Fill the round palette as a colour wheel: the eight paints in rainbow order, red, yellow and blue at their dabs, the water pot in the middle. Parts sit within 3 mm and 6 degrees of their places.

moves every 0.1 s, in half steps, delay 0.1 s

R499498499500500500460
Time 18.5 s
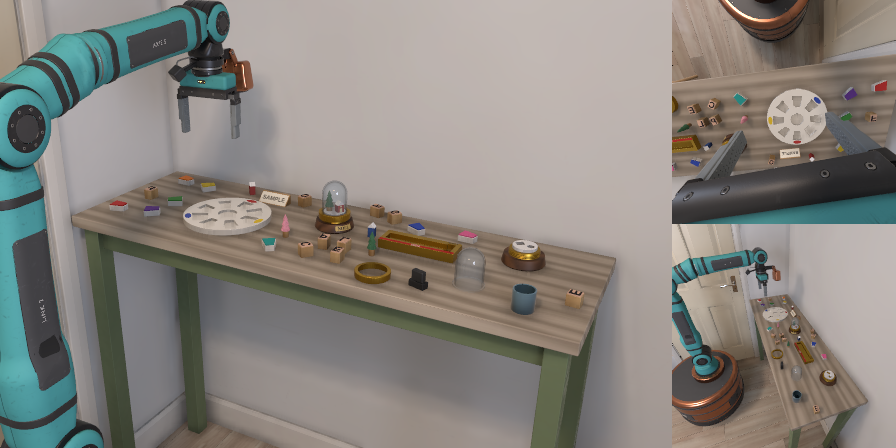C522 R433606632500600500407500536110

R487504504501500499460
R472514514503500500460
R445530530506500497475
R421544546510498496500
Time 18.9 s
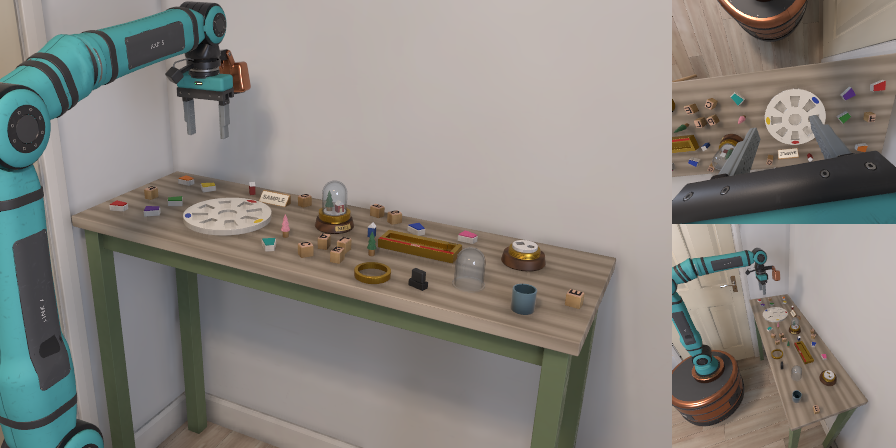C522 R429608635500600501407500536050

R403554556514498494500
R395558562517498494500
R392560562520498494500
R392560562520498494500
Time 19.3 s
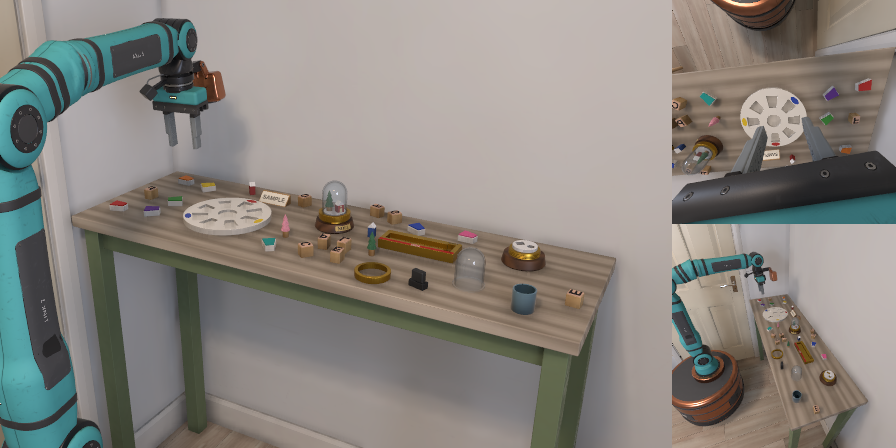C522 R412618645504599509406501535049

R392560562520498494500
R393560563518498496500
R393560563518498496500
R395562562517498494500
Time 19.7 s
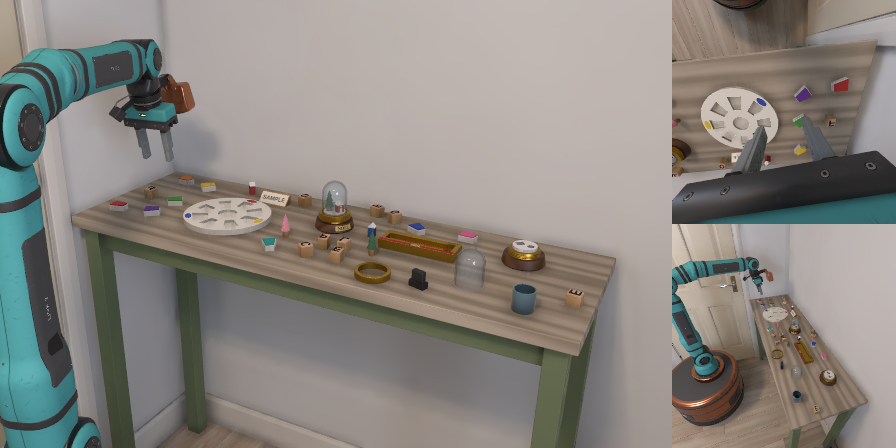C522 R394628655508598520406500534049

R395564562517498494500
R396568561518498496500
R403570556518498496500
R414570551516498496500
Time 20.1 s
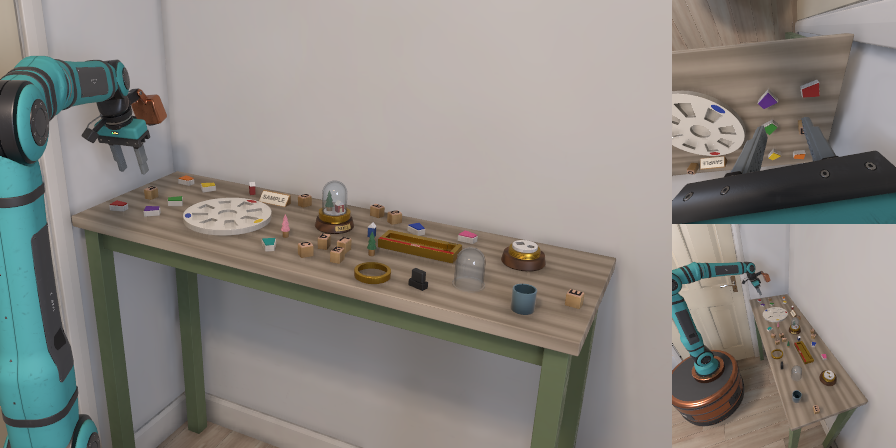C522 R377640666511595529406500533049

R435562538511500497500
R459554525507500499500
R479534510
hold
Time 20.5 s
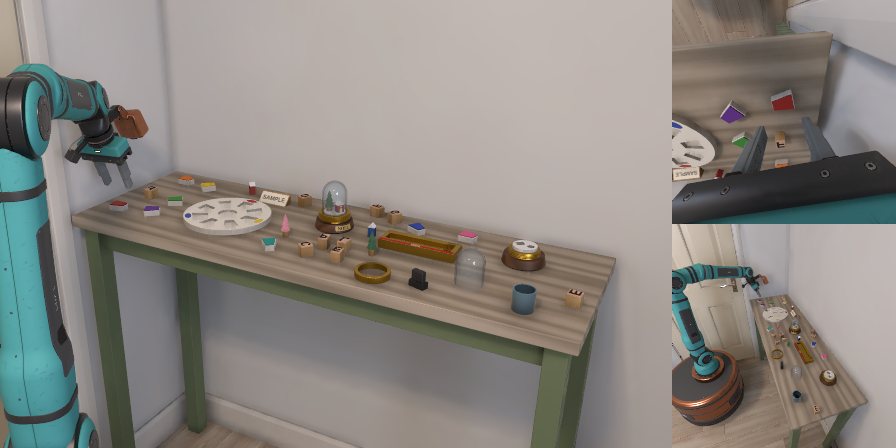C522 R368650671513593534406501533049

hold
hold
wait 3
R503494497
hold
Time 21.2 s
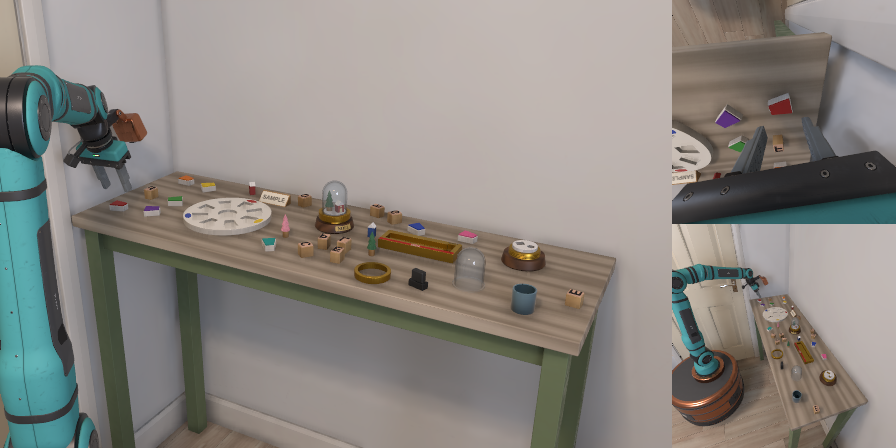C522 R368651671512593534406500533049

hold
hold
R500502497
R501524496
R501546496
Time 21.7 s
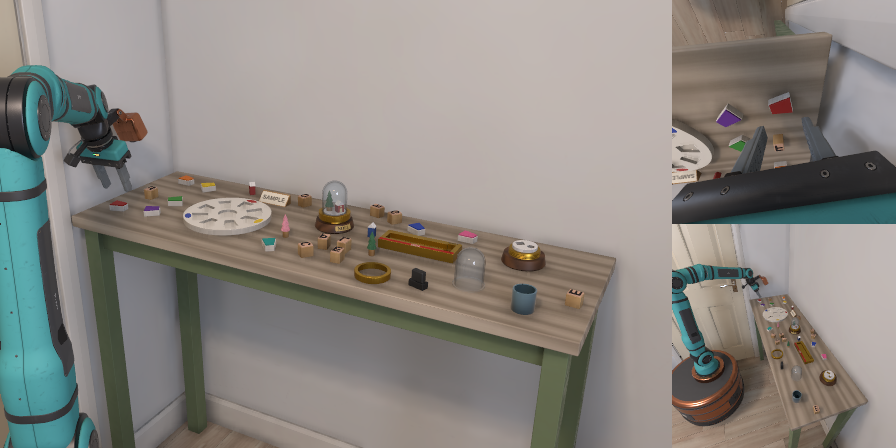C522 R368651671512593534406500533049

R501556496
R500550497
R500530497
hold
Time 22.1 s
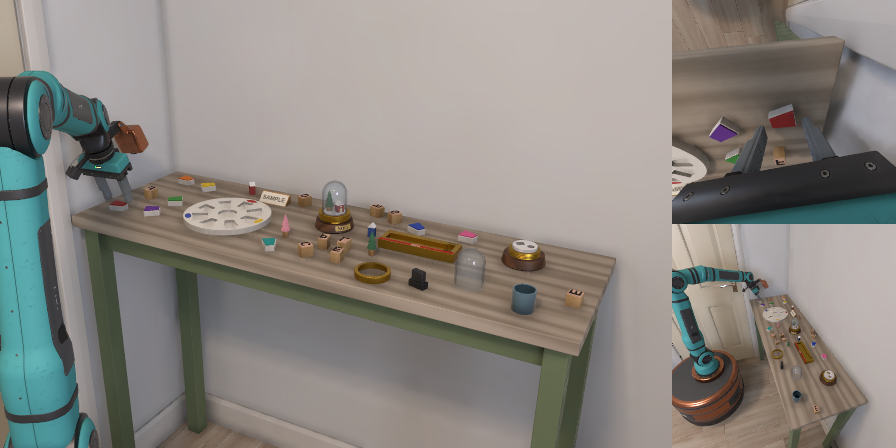C522 R368660671512593534406500533049

hold
hold
R501496499501500501480
hold
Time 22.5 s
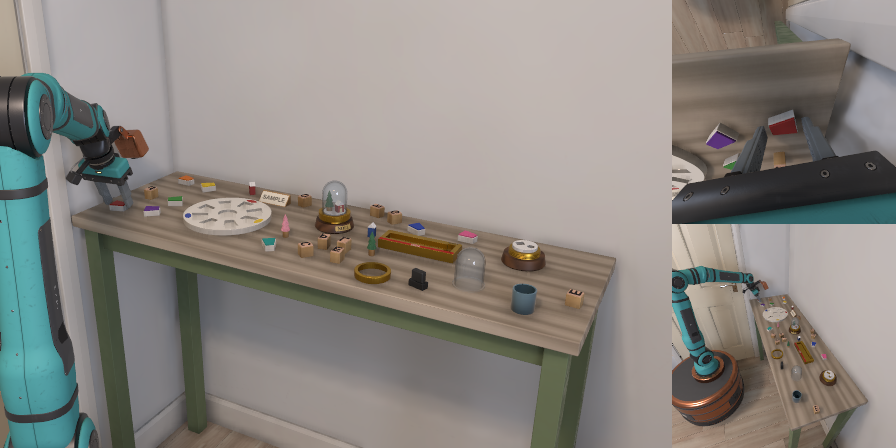C522 R368661671512593534406500533039

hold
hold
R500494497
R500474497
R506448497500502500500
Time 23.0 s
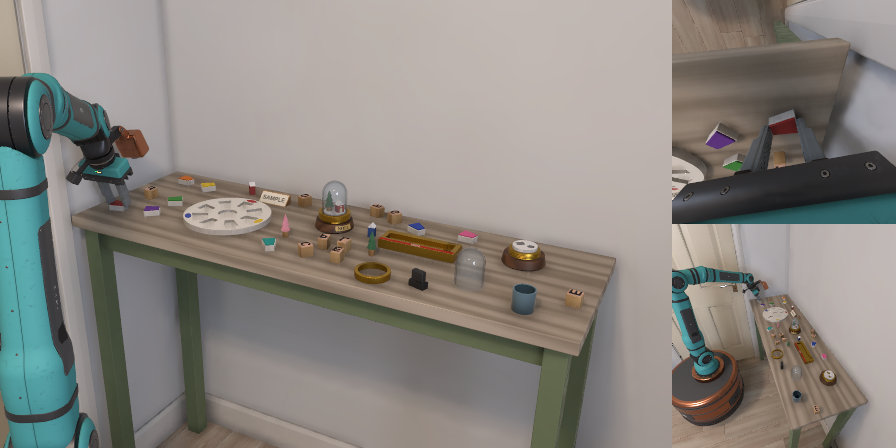C522 R368660671512593534406500533035

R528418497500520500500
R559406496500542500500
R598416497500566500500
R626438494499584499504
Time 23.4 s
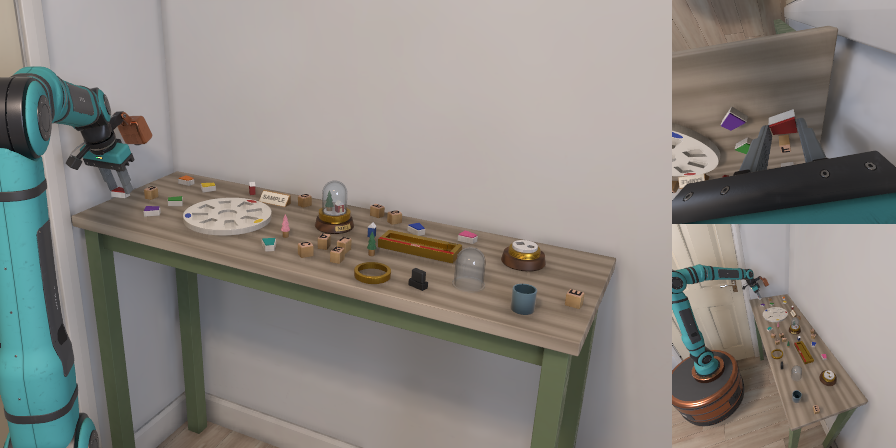C522 R373648671516593532411499546036

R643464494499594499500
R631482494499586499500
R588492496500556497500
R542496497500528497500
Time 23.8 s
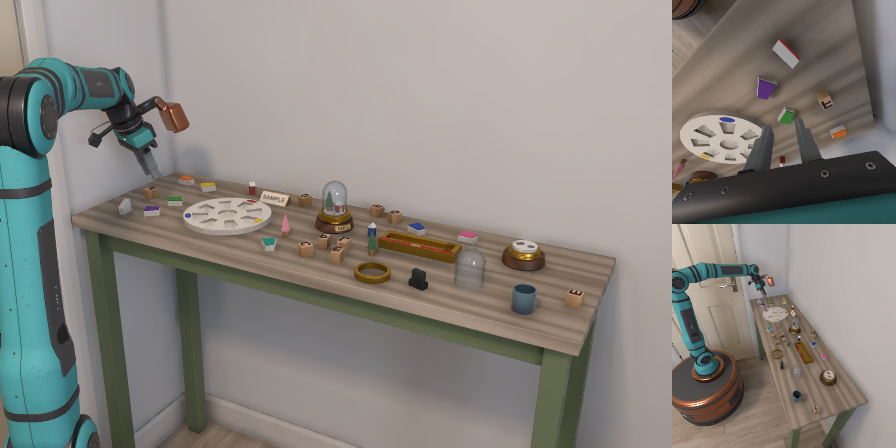C522 R395642670529594520444499583030

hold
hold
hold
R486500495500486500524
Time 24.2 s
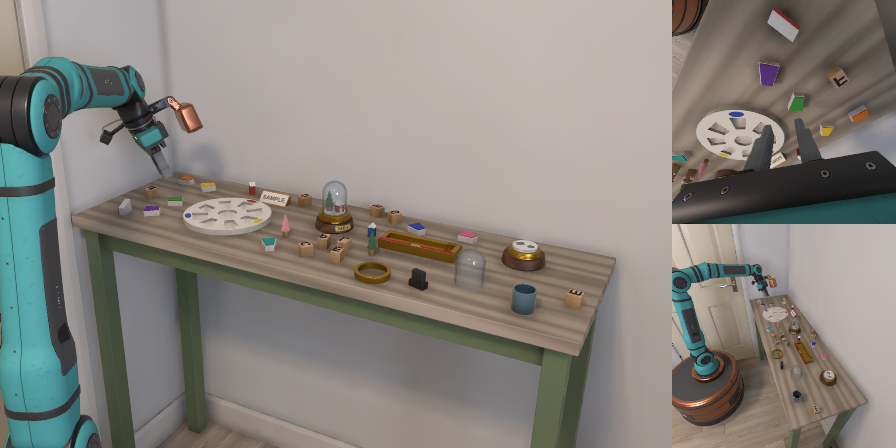C522 R398642670531593518450500587030

R473504490500468503500
R464506488499444504500
R466506489496424504500
R467506490496410504500
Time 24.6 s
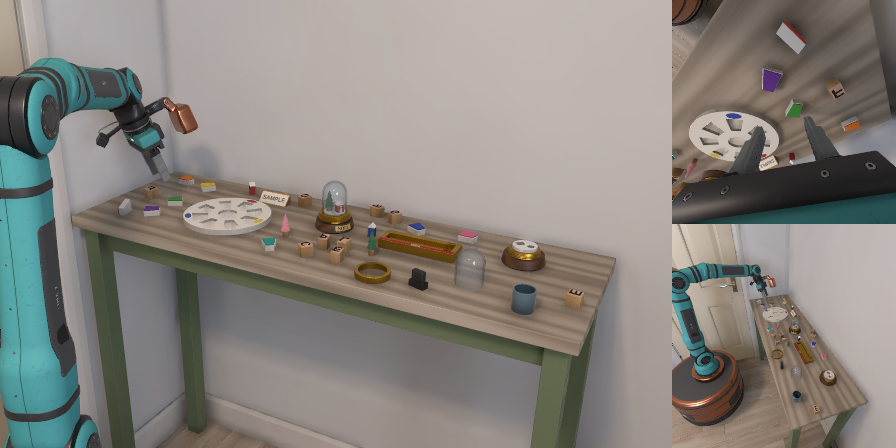C522 R394643669526594523434500575054

R469504492496404504500
R470504490496402504500
R470504490494402503500
R470504490496402501500
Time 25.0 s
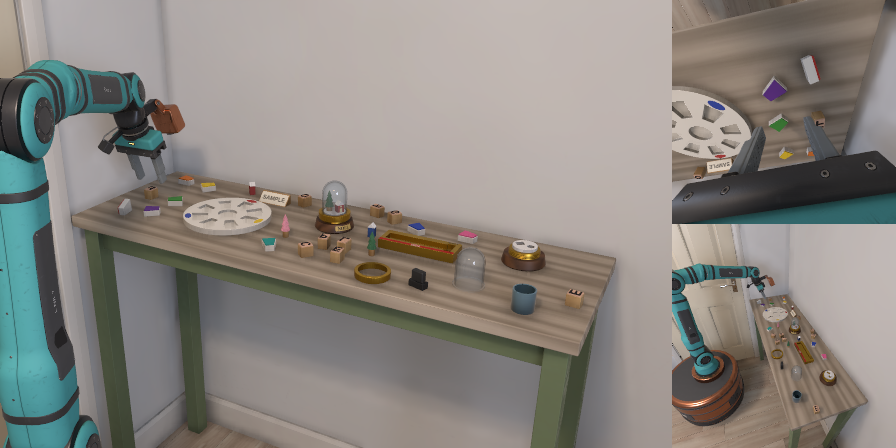C522 R389644668509595530404500529054

R472504492494404500500
R472506492494404500500
R472506492494402500500
R470506490493402499500
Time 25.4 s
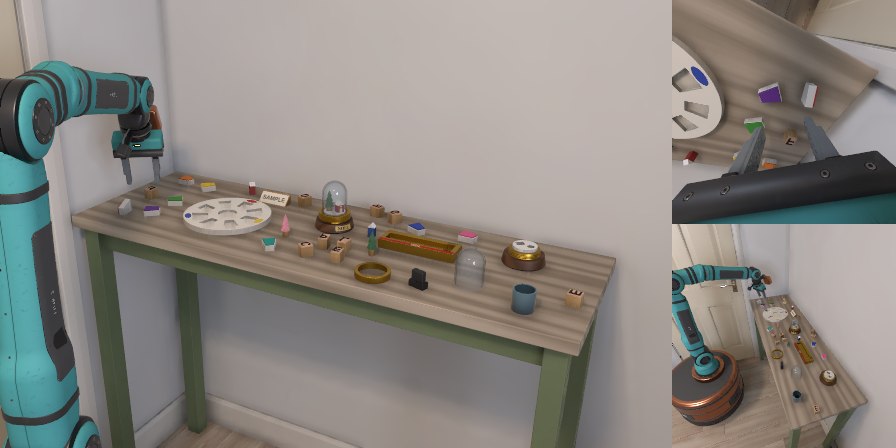C522 R384645667495596527402501480054

R472506492494402497500
R472508492496404496500
R472510492496404496500
R469510489496410496500
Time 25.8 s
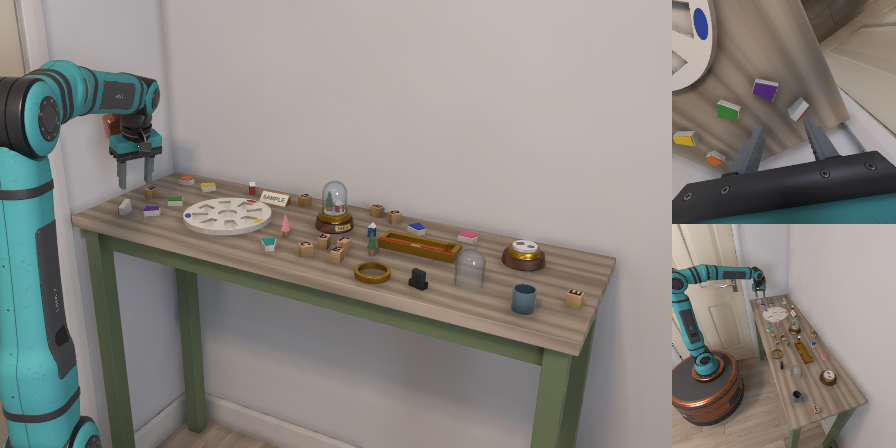C522 R379647666483597516434501425054

R469516489497418497500
R470522490497442497500
R477524492499464499500
R486516495
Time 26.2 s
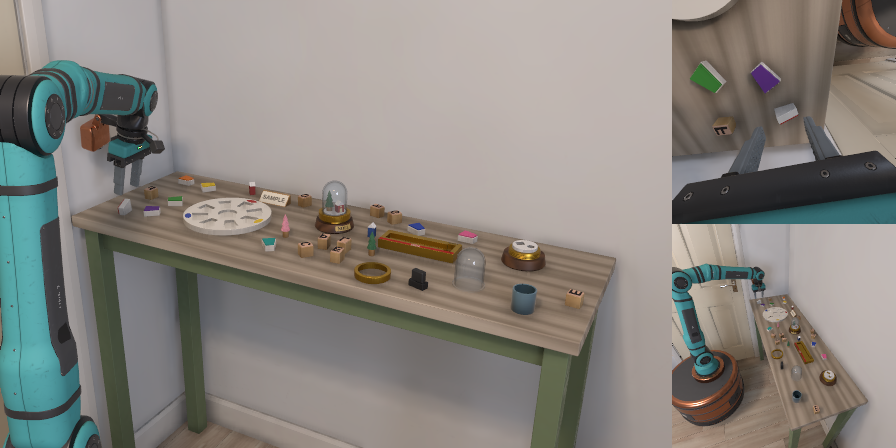C522 R374650664480598506472500404054

hold
hold
R500498497
hold
hold
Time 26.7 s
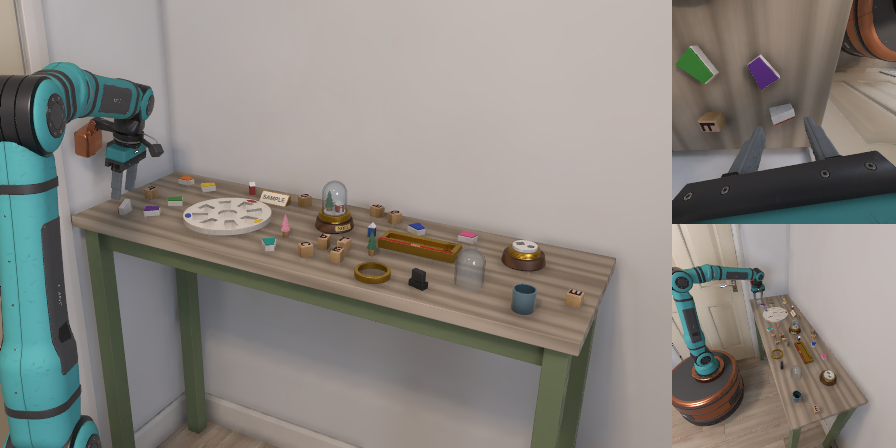C522 R372652664480598505476500403054

R501520499500502500500
R503542500
R503554500
R501546499501502501500
R501528496
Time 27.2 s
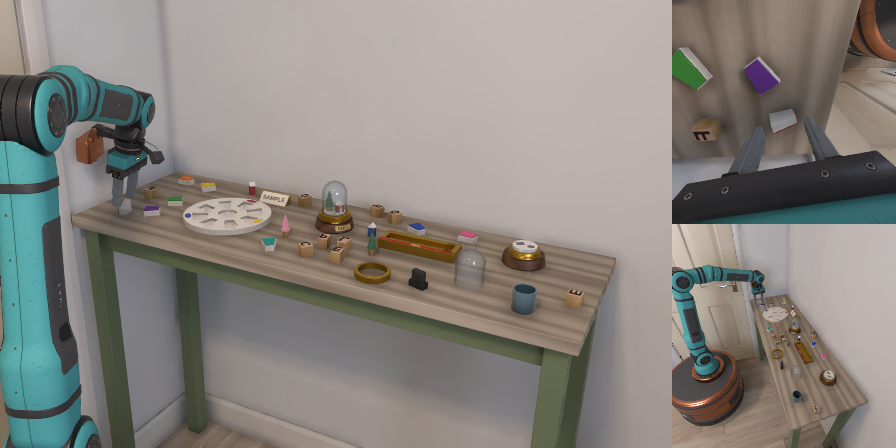C522 R373659664480598505475500403054

R501512496
R501502499500500500500
hold
hold
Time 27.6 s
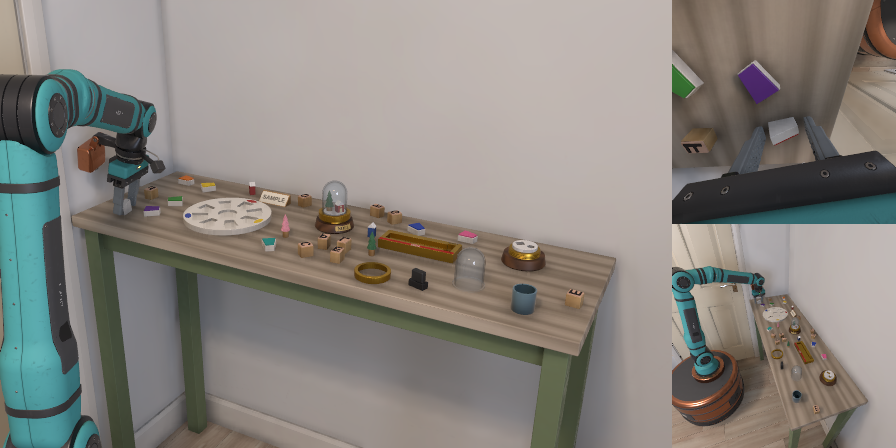C522 R373662664480598505475500403054

hold
R500496497500500500475
hold
hold
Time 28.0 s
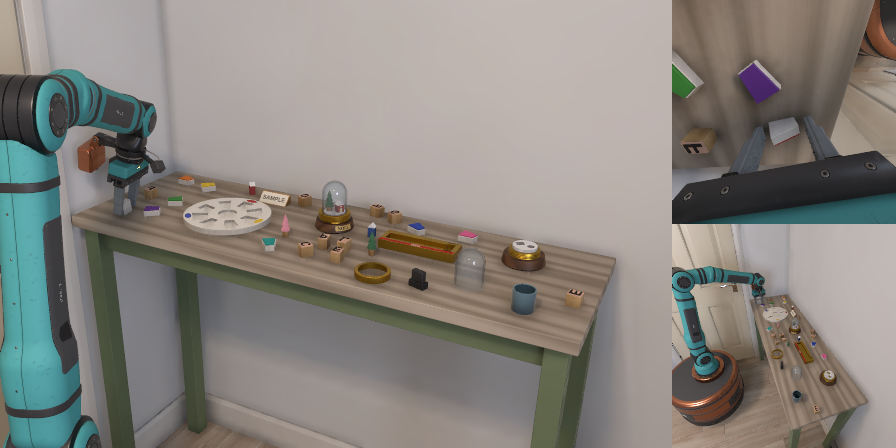C522 R373662664480598505475500403042

hold
hold
hold
R500488497500500500504
R500468497501502501500
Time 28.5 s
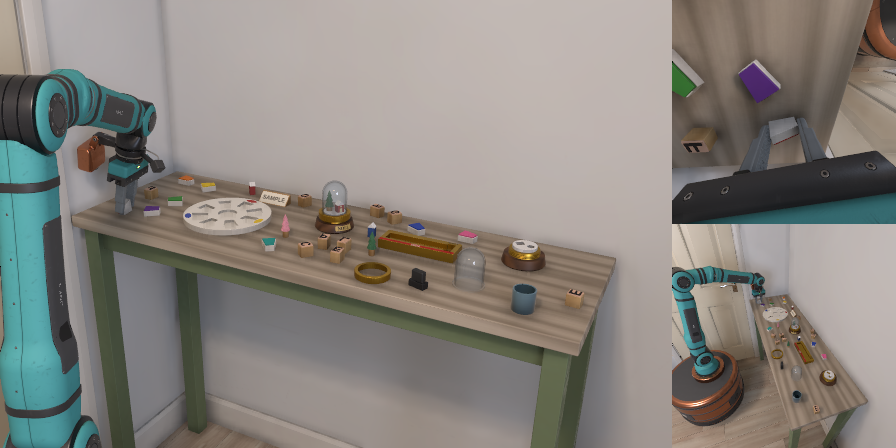C522 R373661664480598505475500403036

R500458494503510511500
R500460494509522525500
R500474492515532539500
R500484492520536545500
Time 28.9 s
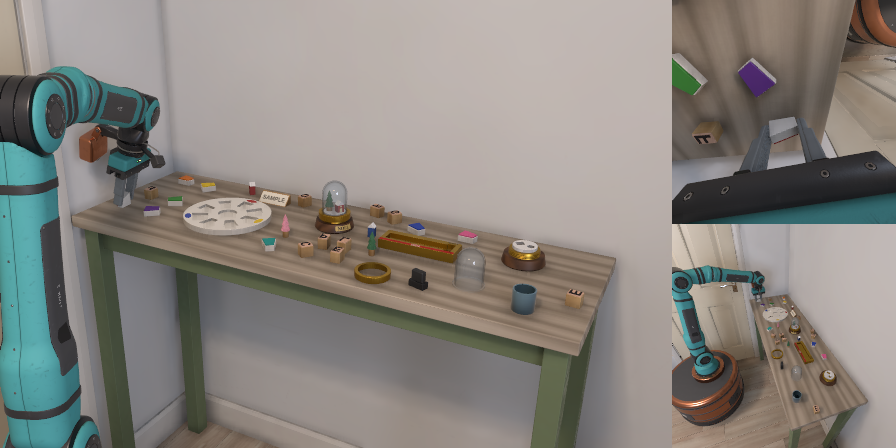C522 R372656664469595511465500406036

R498488490523538545500
R498492490525538544500
R497492492527538544500
R498494490530538541500
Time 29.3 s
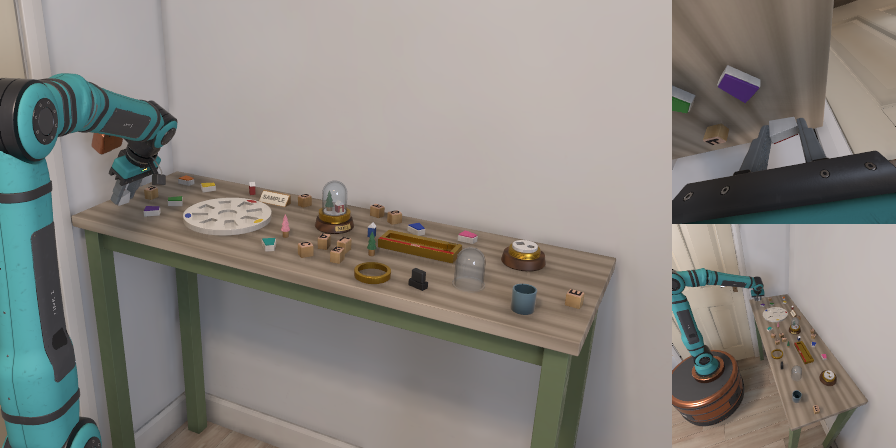C522 R372654662451581532445500416036

R497494492532540539500
R497496489534540536500
R498498490537540536500
R497498489540538533500
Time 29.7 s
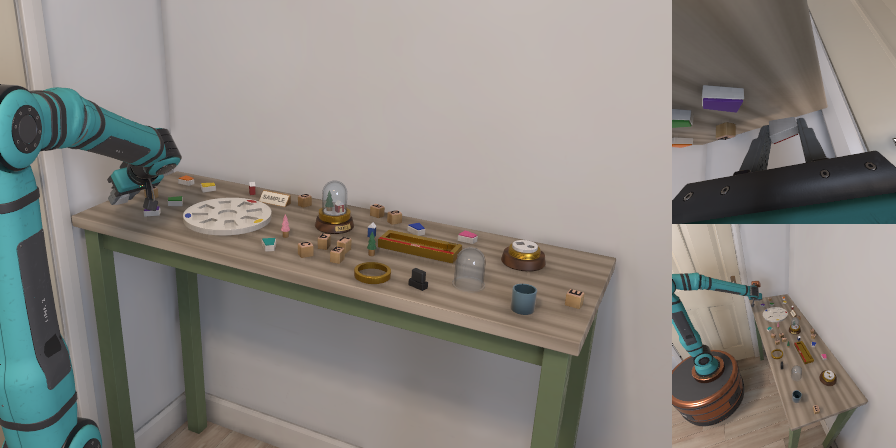C522 R371654661445560558428500431036

R497502486537538531500
R496504482534534525500
R497514480527526518500
R498526484516516510500
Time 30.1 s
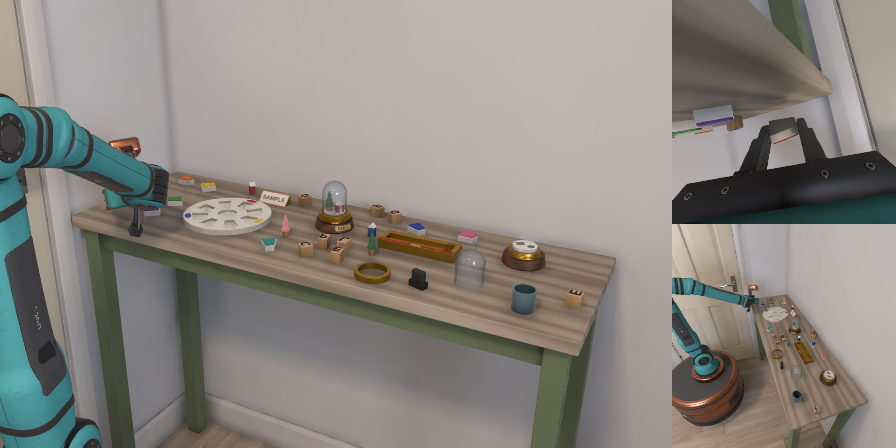C522 R371655658450538578416500446036

R499528493
hold
R499506499
hold
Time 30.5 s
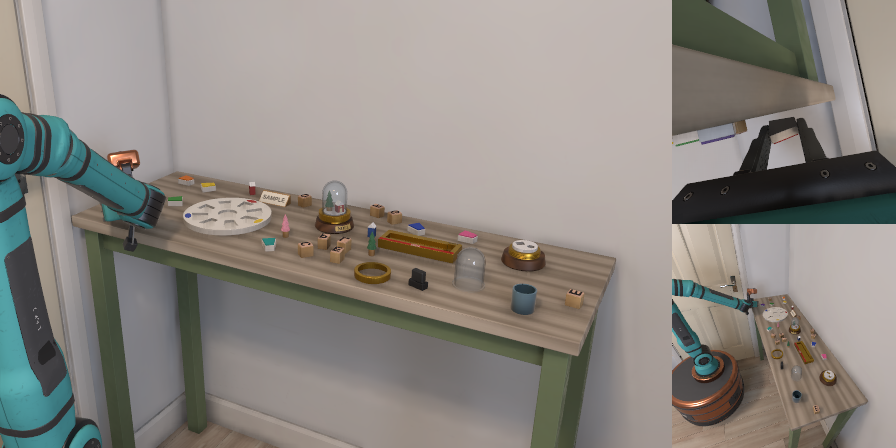C522 R370659658452535581414500449036

R500498497
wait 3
R499498499
hold
hold
R499500499
R499504499
R499510499
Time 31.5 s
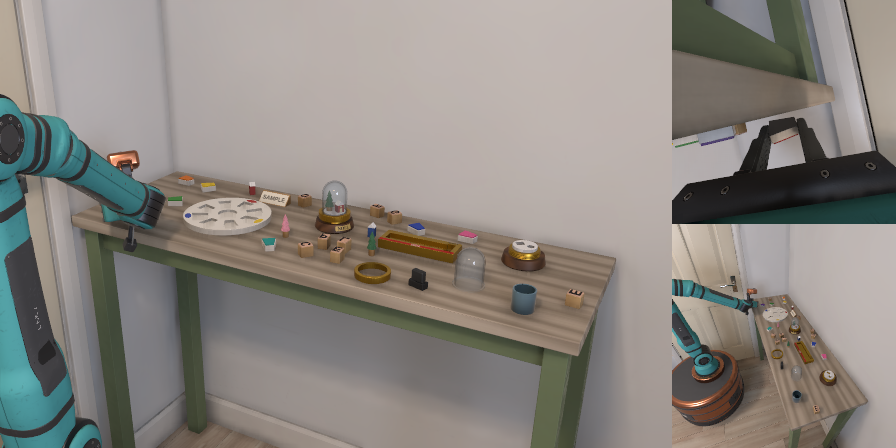C522 R370659658452535581414500449036

R500512497
R500512497
hold
R499498499
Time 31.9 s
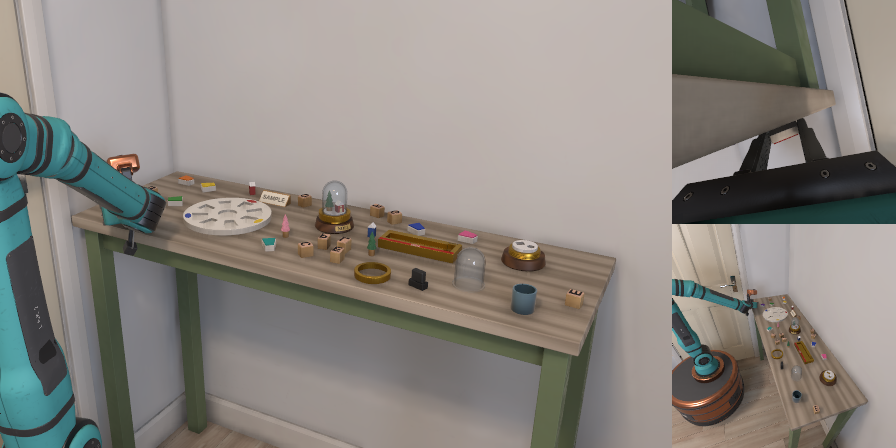C522 R370661658452534581414500449036

hold
hold
hold
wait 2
R500498497500500500518
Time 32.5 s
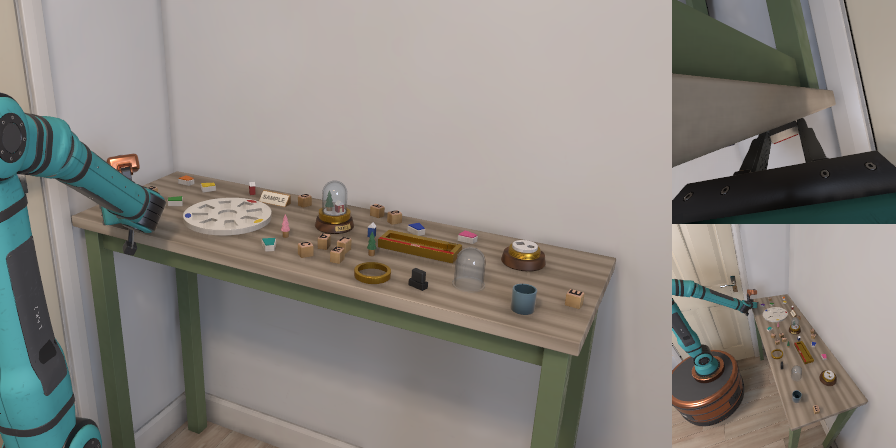C522 R370661658452534581414500449036

hold
hold
hold
R500496500
